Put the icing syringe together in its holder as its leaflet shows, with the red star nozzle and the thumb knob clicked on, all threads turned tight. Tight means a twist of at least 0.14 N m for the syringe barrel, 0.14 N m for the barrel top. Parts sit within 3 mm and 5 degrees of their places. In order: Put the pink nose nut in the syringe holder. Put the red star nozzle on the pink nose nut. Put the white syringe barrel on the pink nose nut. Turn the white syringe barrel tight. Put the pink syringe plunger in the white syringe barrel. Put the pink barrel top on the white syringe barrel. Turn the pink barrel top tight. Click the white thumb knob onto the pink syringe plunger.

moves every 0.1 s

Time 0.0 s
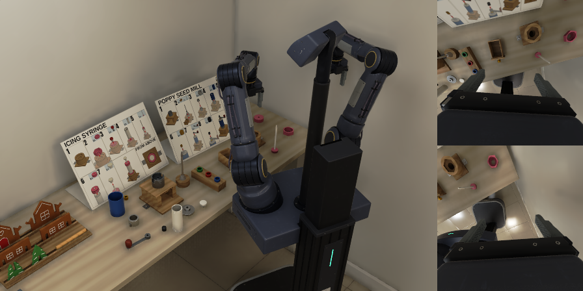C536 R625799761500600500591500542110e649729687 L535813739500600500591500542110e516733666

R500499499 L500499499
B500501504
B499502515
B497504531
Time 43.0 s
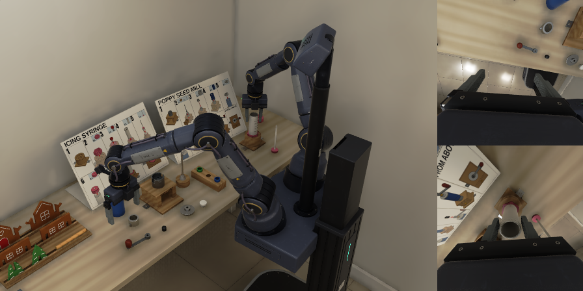C536 R545849771500600500599500510048e581740724 L425824590500600500560500580110e498736585

R500500500500446500500
R501499499500445500500
R501499499500446500500
R501500499500446500500
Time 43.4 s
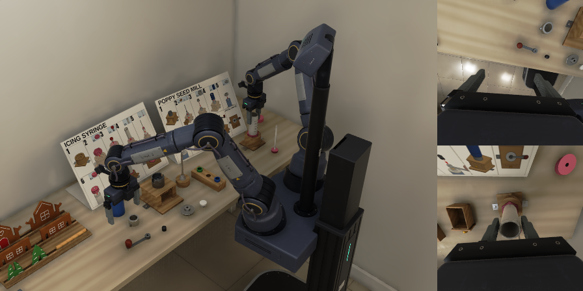C536 R545849771500600500562500579048e586741727 L425824590500600500560500580110e497736585

R501500500500447500500
R501500500500446500500
R501499500500446500500
R501499499500446500500
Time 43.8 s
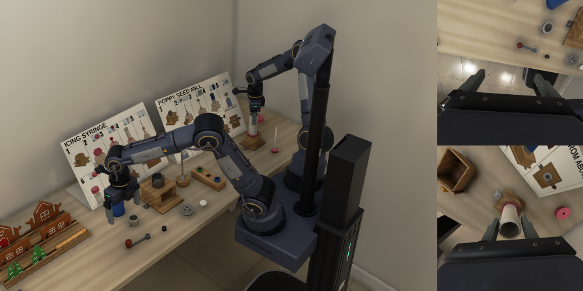C536 R545850771500600500488500599048e590742730 L425824590500600500560500580110e497736585

R501499499500446500500
R501500499499446500500
R500500500499446500500
R500500500500446501500
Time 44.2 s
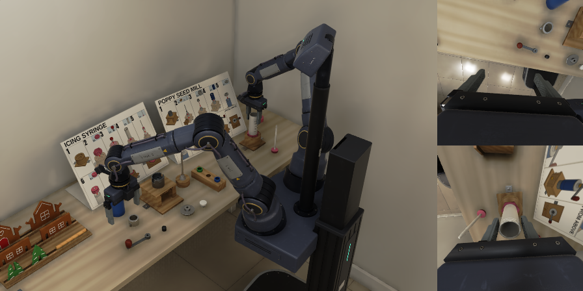C536 R545849771500600500427501568048e594744733 L425824590500600500560500580110e497736585

R501499500500449501500
R501499499500468500500
R501500499500488500500
hold
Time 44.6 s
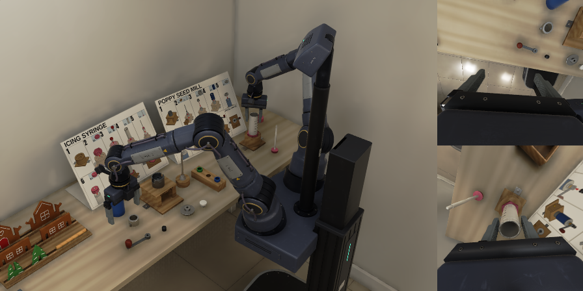C536 R545850771500600500401500516048e596745734 L425824590500600500560500580110e498736585

R501499500500500500460
R501499500500500500460
R501499500500500500460
R501500499500501500460
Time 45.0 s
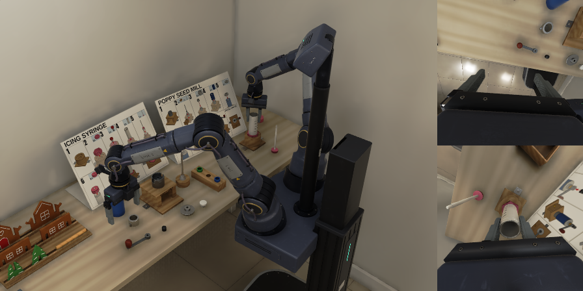C536 R545849771500600499401500516039e596745734 L425824590500600500560500580110e498736585

R500499499500504500490
R501500499500523500490
R501500499500544500490
R500500499500554500500
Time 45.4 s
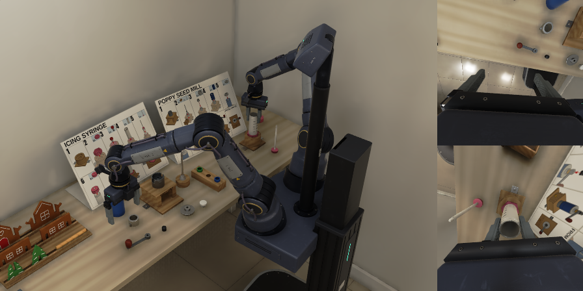C536 R545850771500600500411500547039e595744733 L425824590500600500560500580110e498736585

R500500500500557500500
R500500500500558500500
R500500500500556500500
R500500500501557500500
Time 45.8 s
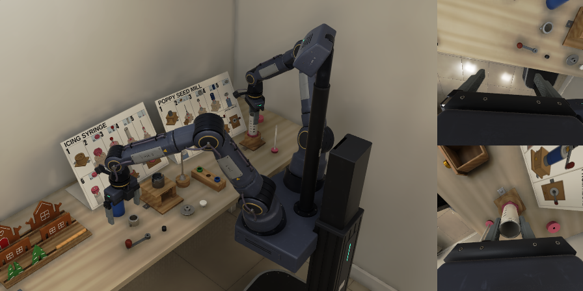C536 R545850771500600499475501597039e590742731 L425824590500600500560500580110e497736585

R500500500501558500500
R501500500501558500500
R501500500500557501500
R501500500500557501500
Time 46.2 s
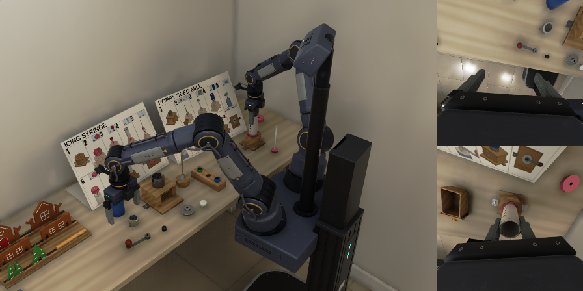C536 R545850771500600500555500583039e586741728 L425824590500600500560500580110e497736585

R500500500501556500500
R500500500501557500500
R501500500501557500500
R501500500500556501500
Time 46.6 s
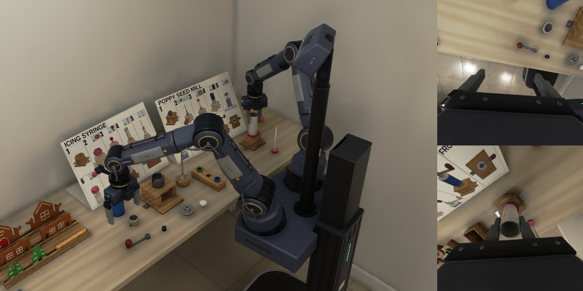C536 R545850771500600500599500516039e581740725 L425824590500600500560500580110e497736585

R501500500500557500500
R501500500501557500500
R501500500501557500500
R501500500501557500500
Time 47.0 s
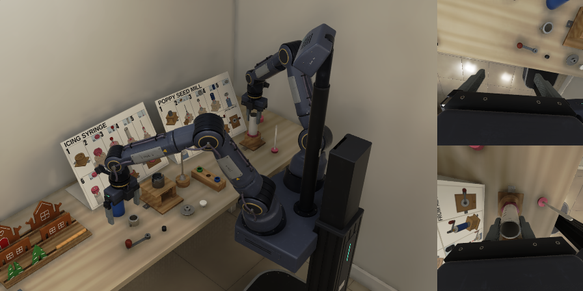C536 R545850771500600500577500437039e575739721 L425824590500600500560500580110e498736585

R501500500500552500500
R501500500500534500500
hold
hold
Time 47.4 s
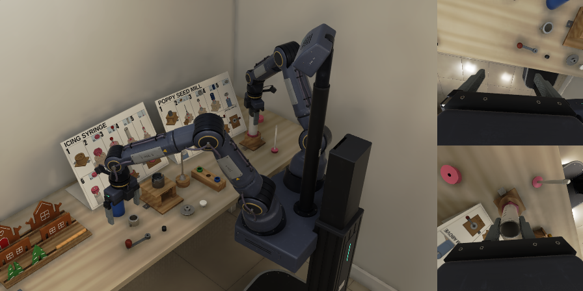C536 R545850771500600500537500407039e571740719 L425824590500600500560500580110e498736585

hold
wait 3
R502500501
hold
hold
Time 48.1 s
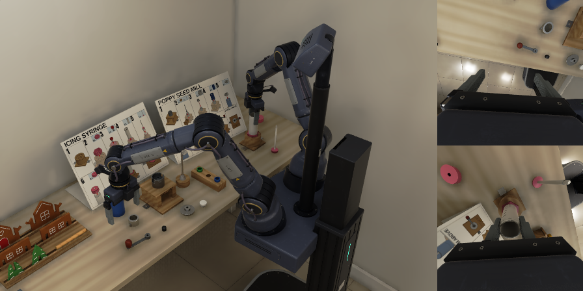C536 R545850771500600499537500407039e571740719 L425824590500600500560500580110e498736585

R501500500
R501500500501500500510
R501500500501500500509
hold
hold
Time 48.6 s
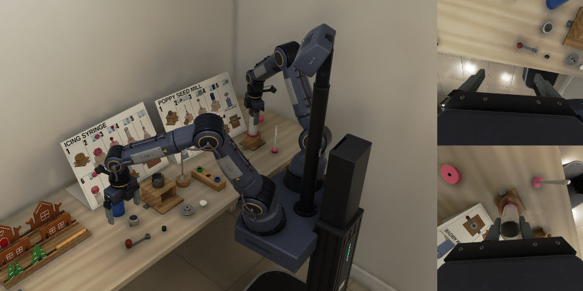C536 R545850771500600500537500407043e571740719 L425824590500600500560500580110e498736585

hold
hold
R501500499500497500500
R501500500500479500500
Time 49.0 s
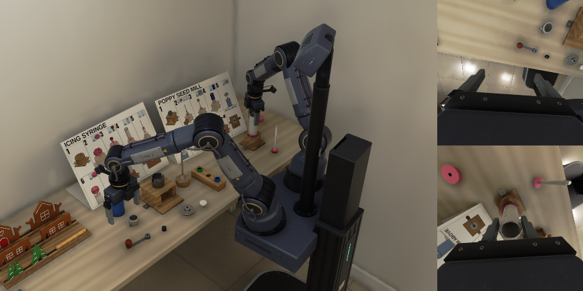C536 R545850771500600500539500408048e571740719 L425824590500600500560500580110e498736585

R501500500500459500500
R501499500500448500500
R501499499500446500500
R501499499500446500500
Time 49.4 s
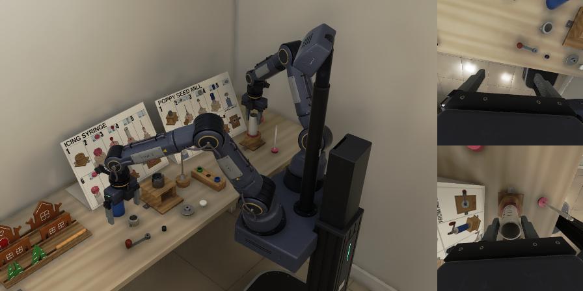C536 R545850771500600500583500444048e577740722 L425824590500600500560500580110e498736585

R501500500500447500500
R501500500500447500500
R501499500499447500500
R501499499499448500500
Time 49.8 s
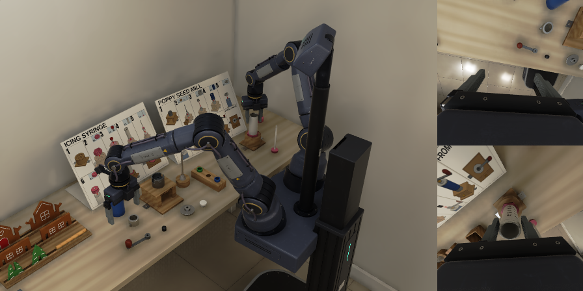C536 R545850771500600500596500529048e582740726 L425824590500600500560500580110e498736585

R500499500500448500500
R500500499500446501500
R501500500500446501500
R501499500500446500500
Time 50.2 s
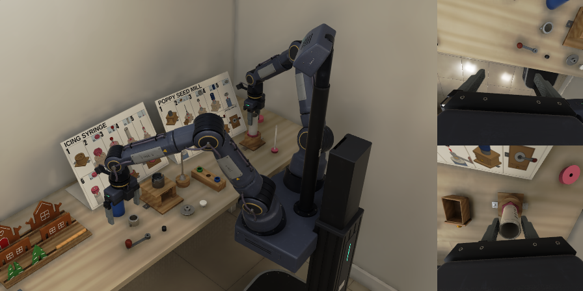C536 R545850771500600500549500587048e587741728 L425824590500600500560500580110e497736585

R501499499500446500500
R501500499500447500500
R501500500500448500500
R501499500500448500500
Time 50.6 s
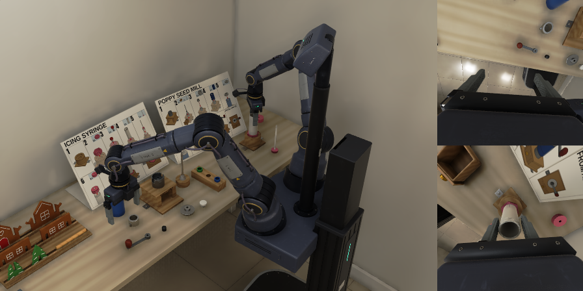C536 R545850771500600500473500596048e591743731 L425824590500600500560500580110e497736585

R501499499500447500500
R501500499500447500500
R501500500500446500500
R501500500500447501500
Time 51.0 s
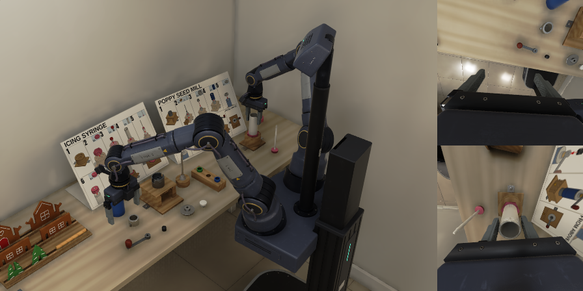C536 R545850771501600500413501550048e594745734 L425824590500600500560500580110e497736585

R500499500500450501500
R501499499500469500500
R501499499500489500500
hold
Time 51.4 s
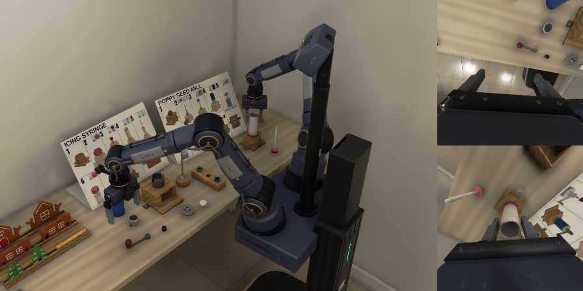C536 R545850771500600500400500504048e597746735 L425824590500600500560500580110e498736585

R500499500500500500460
R501500500500500500460
R501500500500500500460
hold
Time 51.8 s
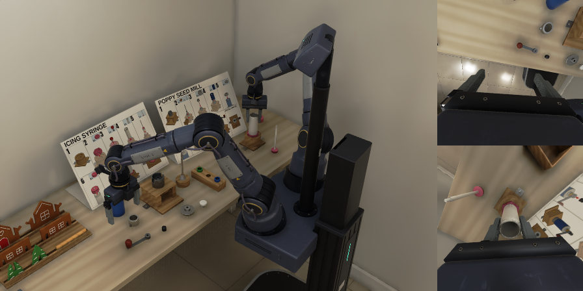C536 R545851771500600500400500504040e597746735 L425824590500600500560500580110e498736585

R501499499500500500490
R501499499500500500490
R501499499500504500490
R501499499500522500500
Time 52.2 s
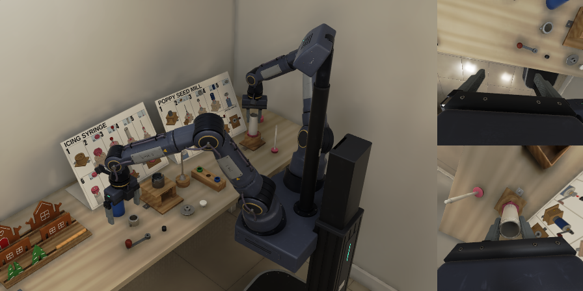C536 R545851771500600500400500509039e597746735 L425824590500600500560500580110e498736585

R501499499500542500500
R500499499500553500500
R500500500500554500500
R500500500500554500500
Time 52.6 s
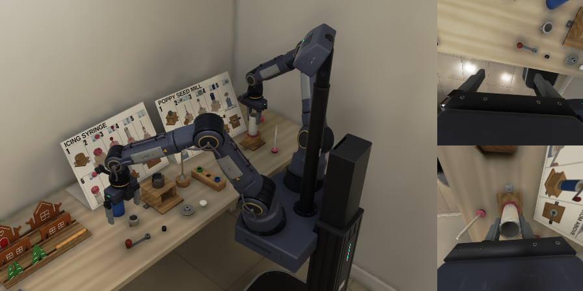C536 R545851771500600500434501575039e593744733 L425824590500600500560500580110e498736585

R500500500500555500500
R500499500501554500500
R500500500501554500500
R501500500501555501500
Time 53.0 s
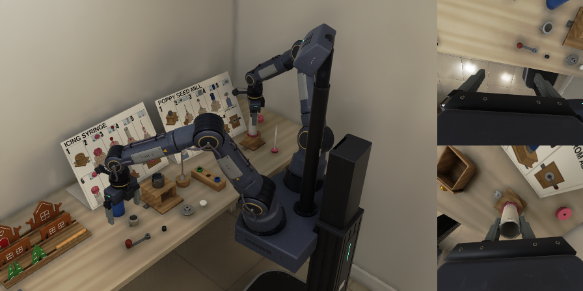C536 R545851771501600500508500600039e589742730 L425824590500600500560500580110e497736585

R501500500501555501500
R501500501501553500500
R500500501500553500500
R501500501501555500500
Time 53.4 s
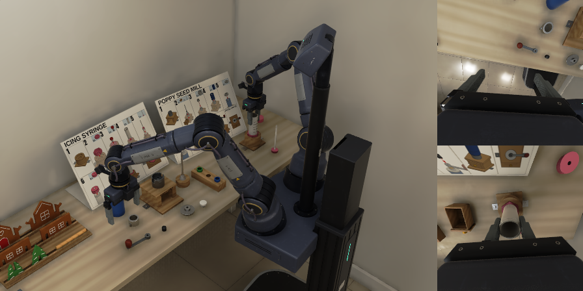C536 R545851771500600499576501565039e585741728 L425824590500600500560500580110e497736585

R501500501501554500500
R501500501501555500500
R501500501501554500500
R501500501501554500500
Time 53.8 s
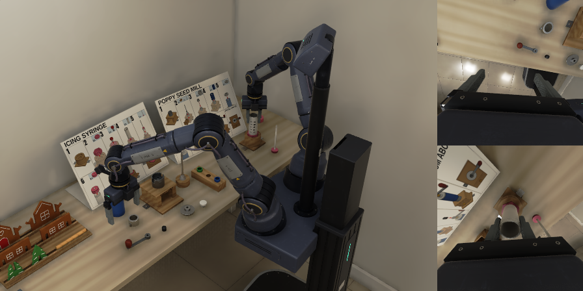C536 R545851771500600499600500500039e580740725 L425824590500600500560500580110e497736585

R501500500501554500500
R502500500501555500500
R502500500501551500500
R502500501501544499500
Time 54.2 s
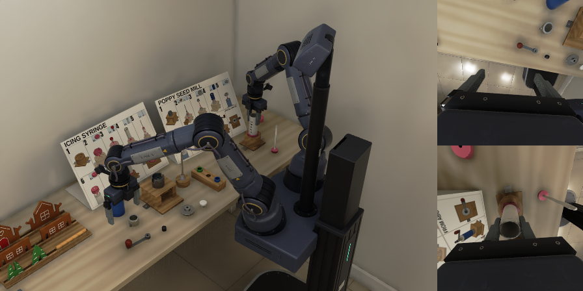C536 R545851771499600500565500424039e574740721 L425824590500600500560500580110e498736585

R501500501500532499500
R501500501500519500500
R502500500501507500500
hold
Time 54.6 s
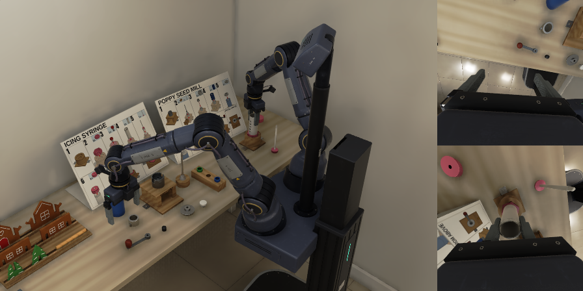C536 R545851771500600500547500412039e572740720 L425824590500600500560500580110e498736585

hold
R501500500500507500500
R501500500500513500500
R501500500500510499500
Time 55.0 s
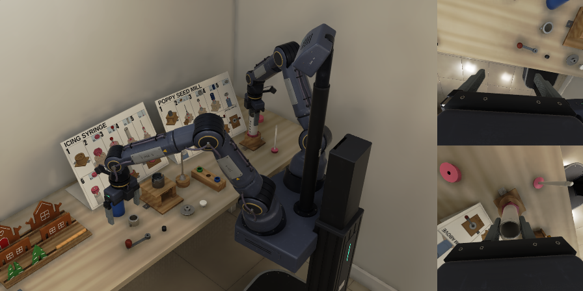C536 R545851771500600500539500408039e571740719 L425824590500600500560500580110e498736585

hold
hold
R501500500501502501514
hold
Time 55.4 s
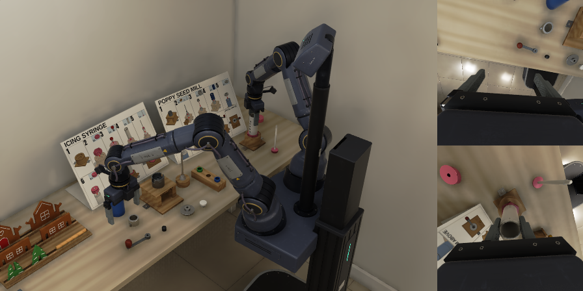C536 R545851771500600500537500407039e571740719 L425824590500600500560500580110e498736585

hold
R501499500500501500500
R501499500500501500500
hold
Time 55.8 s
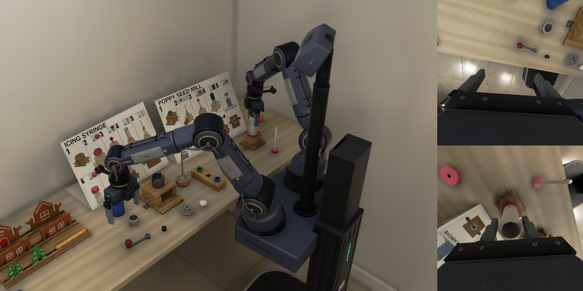C536 R545851771500600500536500407053e571740719 L425824590500600500560500580110e498736585

R501497500
R501485500
R502471499500498500475
R509464494500490500500
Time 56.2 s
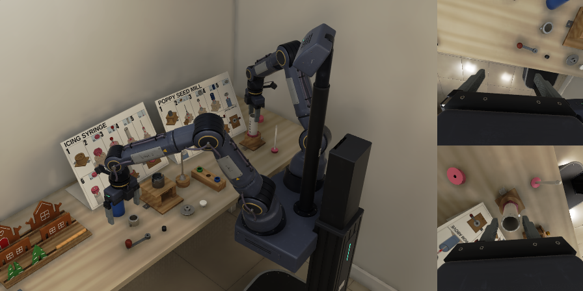C536 R545843771500600500538500408053e573738717 L425824590500600500560500580110e498736585

R518466489500481500500
R528478483500473500500
R537490478499469500500
R541498475499467500500
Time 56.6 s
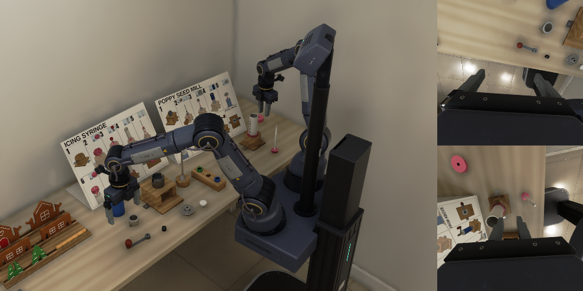C536 R558835763500600500571500430028e590731711 L425824590500600500560500580110e497736585

R540502476500468499500
R532507480500472499500
R522510486500479500500
R512508492500488500500
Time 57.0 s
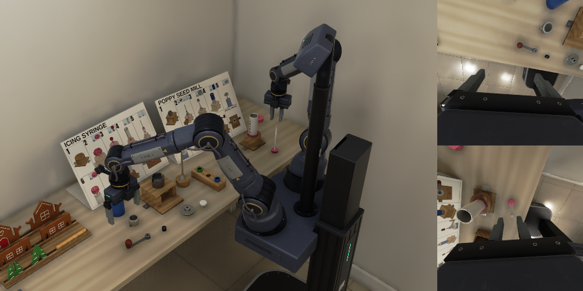C536 R569839756500600501592501460028e603729707 L425824590500600500560500580110e497736585

hold
hold
hold
hold
R501508500
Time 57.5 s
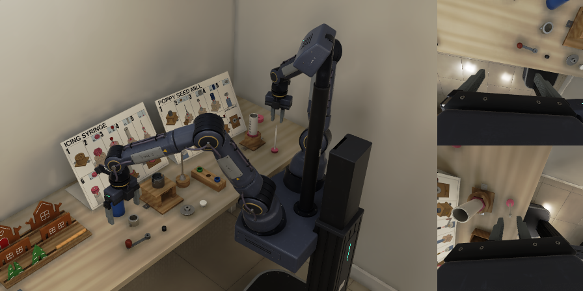C536 R570839756500600501592500461028e604729707 L425824590500600500560500580110e497736585

R501517500499500500500
R501520499
R501518499
R501516499
